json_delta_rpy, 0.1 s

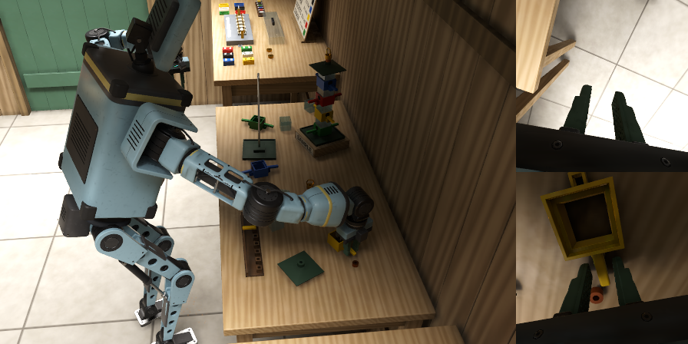R 516 -589 784, 0 1 -100, 100 5 1, 27. L 350 398 971, 0 -1 -100, -97 26 0, 27. Base. Camera -293 -1408 1968, 39 69 -61, 86 -50 -1

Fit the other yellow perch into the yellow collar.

{"right": {"position": {"x": -0.5, "y": 0.4, "z": 9.5}}}
